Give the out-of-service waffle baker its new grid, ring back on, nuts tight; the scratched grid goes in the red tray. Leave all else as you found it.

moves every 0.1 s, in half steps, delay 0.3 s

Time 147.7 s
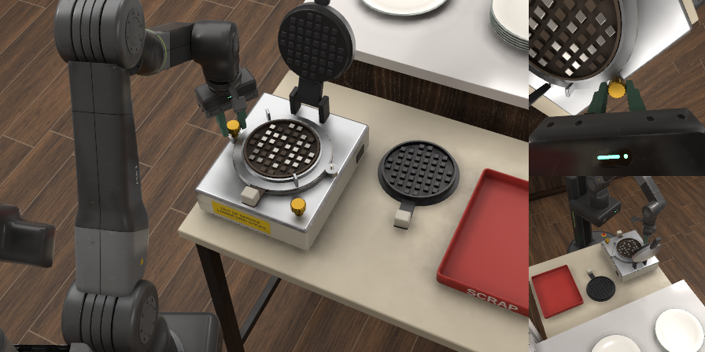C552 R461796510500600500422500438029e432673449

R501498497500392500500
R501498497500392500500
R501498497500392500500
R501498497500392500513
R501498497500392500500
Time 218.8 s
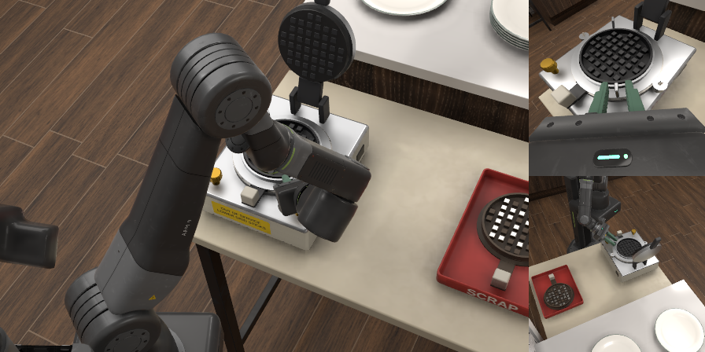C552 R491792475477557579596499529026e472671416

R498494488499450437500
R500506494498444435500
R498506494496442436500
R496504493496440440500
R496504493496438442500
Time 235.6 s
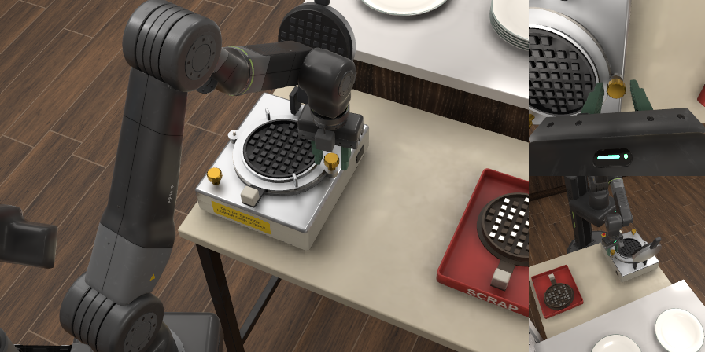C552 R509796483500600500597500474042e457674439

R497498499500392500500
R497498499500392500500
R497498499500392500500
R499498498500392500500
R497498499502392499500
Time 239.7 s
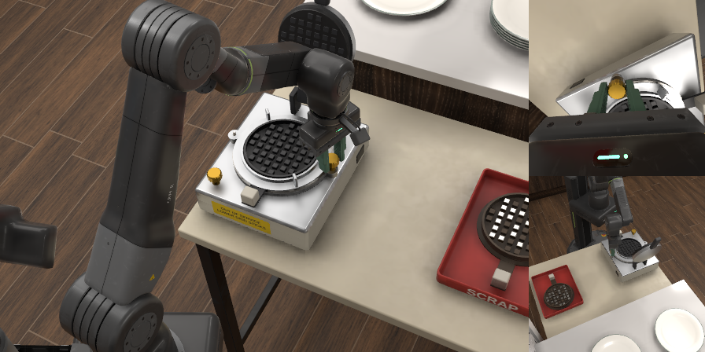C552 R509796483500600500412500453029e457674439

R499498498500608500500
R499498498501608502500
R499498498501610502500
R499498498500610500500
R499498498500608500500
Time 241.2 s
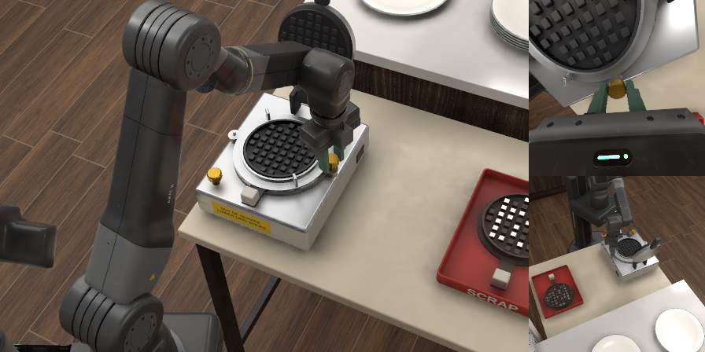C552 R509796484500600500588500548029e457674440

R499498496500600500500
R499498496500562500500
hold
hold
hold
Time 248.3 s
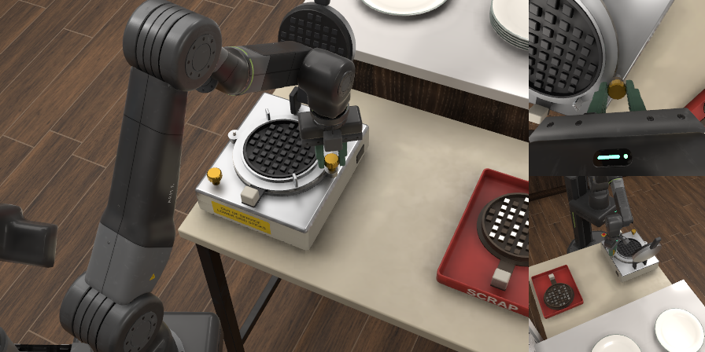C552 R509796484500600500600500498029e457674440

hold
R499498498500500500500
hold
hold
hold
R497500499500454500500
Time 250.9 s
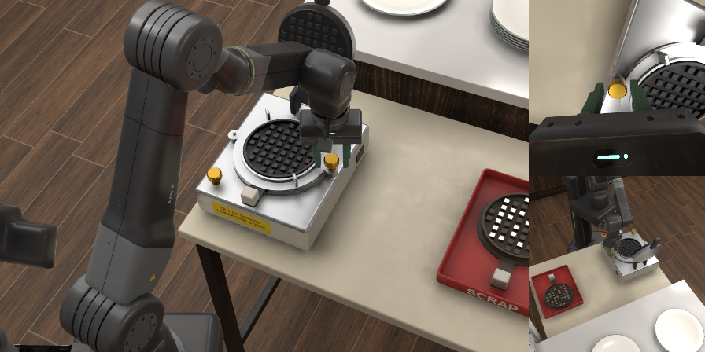C552 R509796484499600500401499487042e457674440

R497498499500392500500
R497498497500392500500
R497498499502392499500
R497498499502392499500
R499498498500392500473
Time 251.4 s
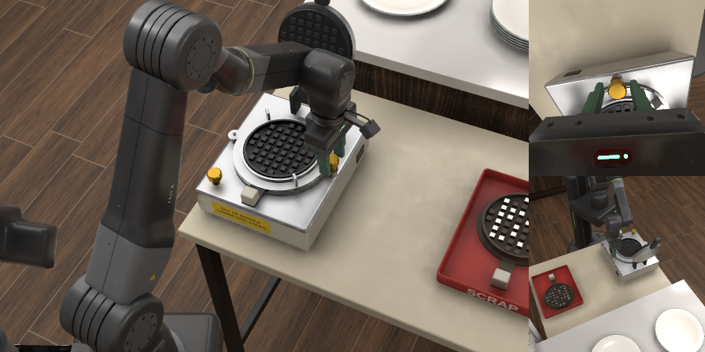C552 R509796483500600500461500408042e457674440

R499498498500392500500
R497498499500400500500
R497498499500438500500
hold
R499498496502498499490
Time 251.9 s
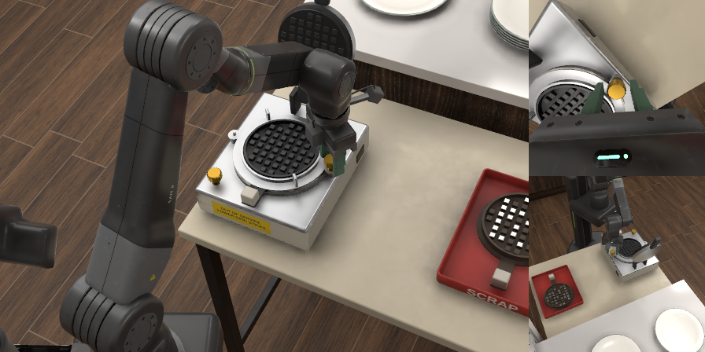C552 R509796483500600500558500419032e457674440

R499498496502500499490
R499498496500524500490
R499498496500570500500
R499498496500600500500
R499498498500608500500
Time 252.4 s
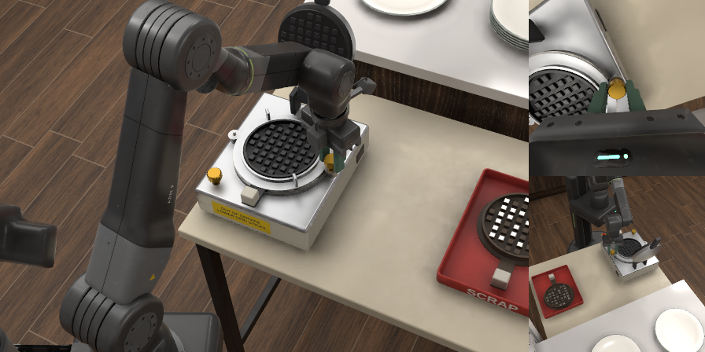C552 R509796484500600500560500420029e457674439

R499498498500610500500
R499498498500610500500
R499498498500610500500
R499498498500610500500
R499498498500610500500
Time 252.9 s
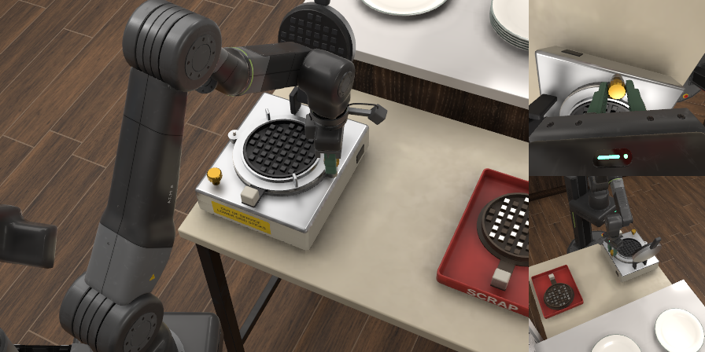C552 R509796483500600500465500406029e457674440

R499498498500610500500
R499498498500608500500
R499498498500608500500
R499498498500610500500
R499498498500610500500
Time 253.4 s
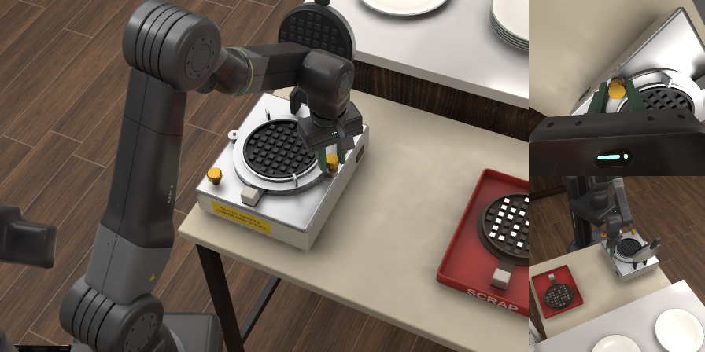C552 R509796483500600500402500483029e457674440

R499498498500610500500
R499498498500610500500
R499498498500610500500
R499498498502610499500
R501498497502610499500
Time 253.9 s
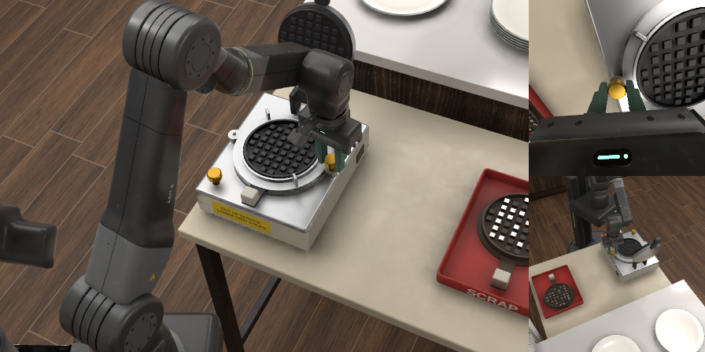C552 R509796483500600500435500576029e457674440

R501498497500608500500
R501498497500608500500
R501498497502610499500
R501498497500610500500
R501498497500610500500
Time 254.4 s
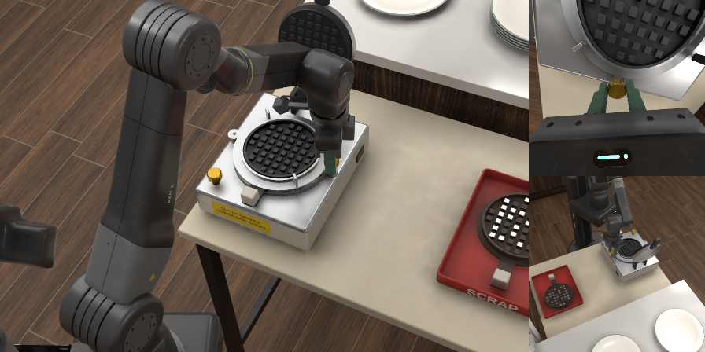C552 R509796484500600500533500594029e457674440

R501498497500610500500
R501498497500610500500
R501498496500610500500
R499498496500612500500
R499498498499588498500
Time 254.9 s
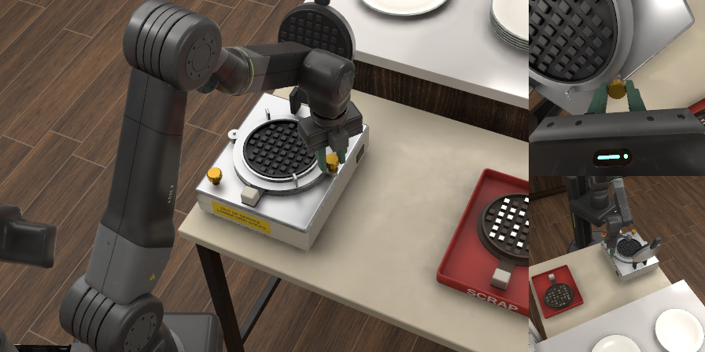C552 R509796484500600500598500520029e457674440

R500498500499542498500
hold
hold
R500498500502504499517
hold
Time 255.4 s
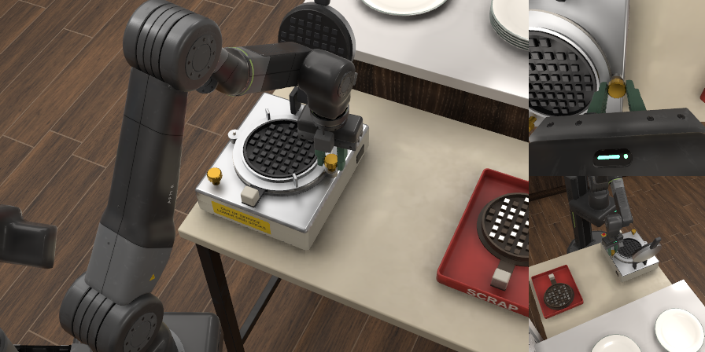C552 R509796483500600500592500462029e457674440

hold
hold
R499498498
R499498496500500500500
hold
R497498499
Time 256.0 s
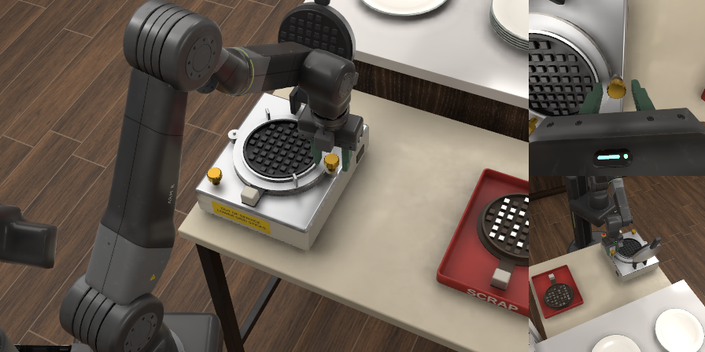C552 R509796484500600500592500461046e457674440

hold
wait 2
R497488499500480500500
R497478499500458500500
R497466499499434498500
R495460497499416498500
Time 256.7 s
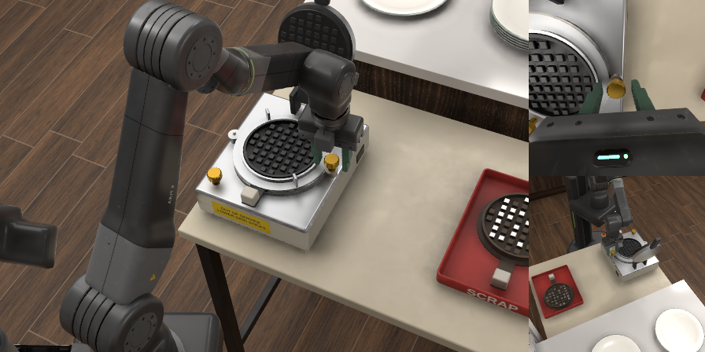C552 R509795483499600500594501467046e457674439

R487466498500408500500
R477476499500406500500
R466488498500406500500
R460496498500406500500
R458500499500406500500
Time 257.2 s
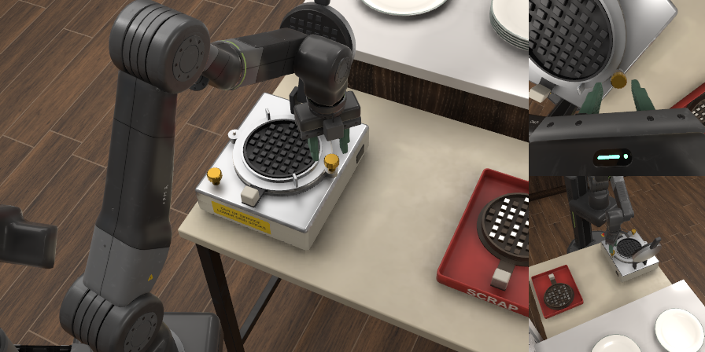C552 R507787483500600500591500542046e453670435

R457502497500406500500
R455502498500406500500
R456502500500406500500
R456504500500406500500
R455502498500408500500
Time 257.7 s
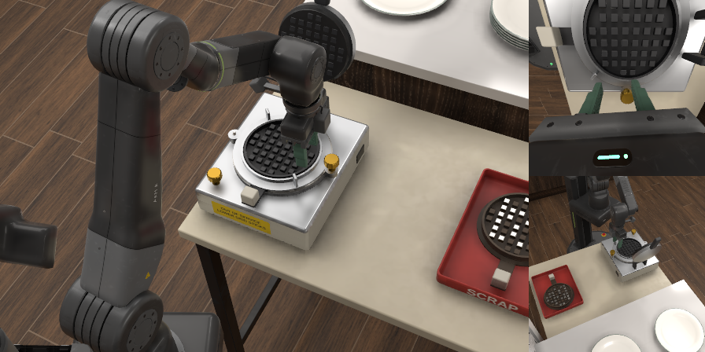C552 R495787483501600500522500598046e447667433

R455502498500408500500
R455502498498406501500
R456502500498406501500
R456502500500406500500
R456502500501406502500
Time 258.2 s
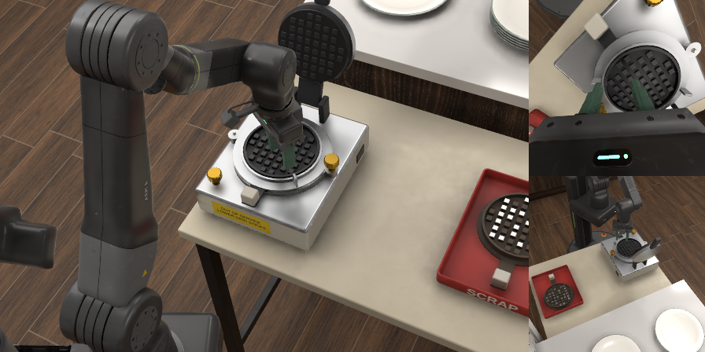C552 R483788483500600500437500578046e441665432

R455504498501406502500
R457504497500406500500
R458502499500406500500
R456502500500406500500
R455502498500406500500
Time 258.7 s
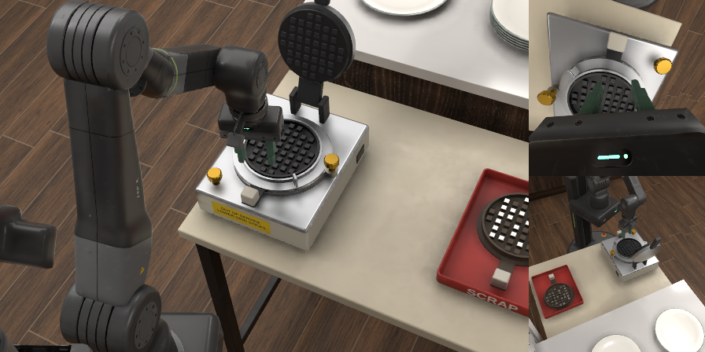C552 R471790483500600500400500498046e435664430

R458502499500406500500
R458504499500406500500
R456504500500408500500
R458502499500412500500
R468500498501430502500
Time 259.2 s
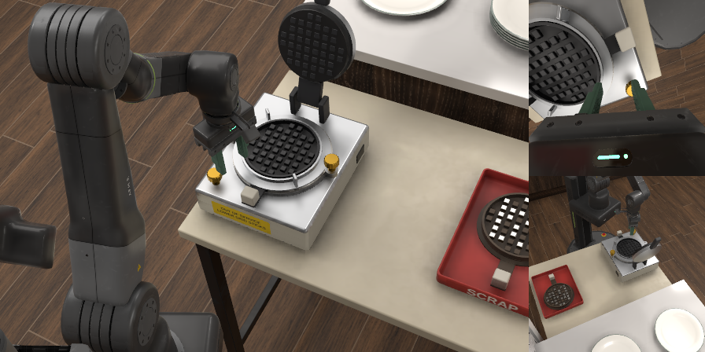C552 R459791483500600500440500420046e430663429

R479500499501452502500
R489500499500476500500
hold
hold
hold
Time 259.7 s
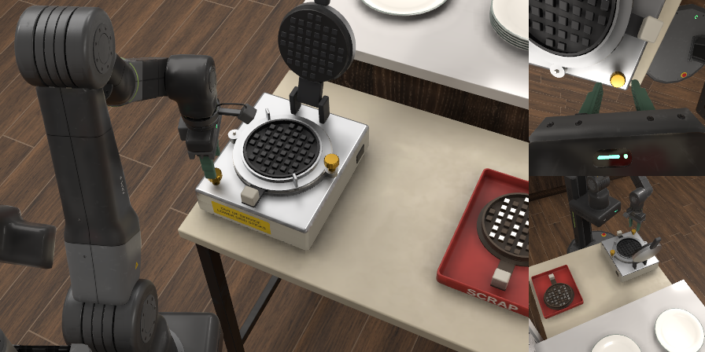C552 R452791483500600500493500400046e427662429

hold
hold
R501500497
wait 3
R501516497500482500500
R501534496500466500500
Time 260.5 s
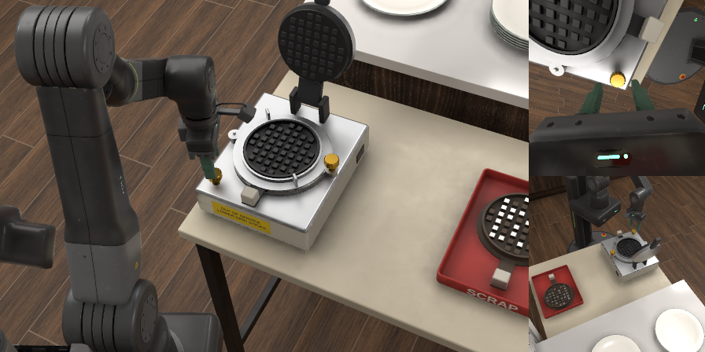C552 R452791483500600500493500400046e427662429

R501540496500462500500
R501536496502466499460
R501520497502480499460
R499506498500494500460
R499500498500498500460
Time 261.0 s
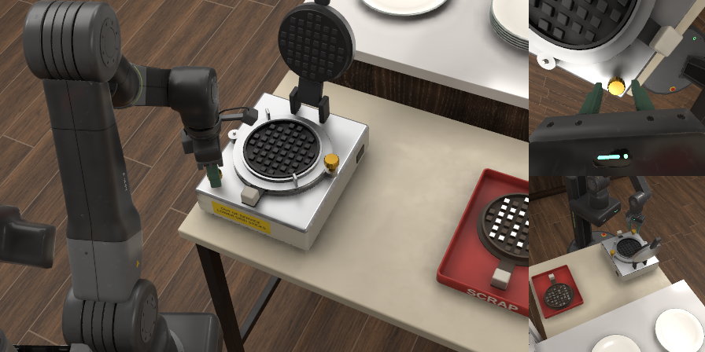C552 R452799483500600500519500402046e428665435

hold
hold
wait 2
R499482498500498500500
R501466502500492500500
R508456525500472500500
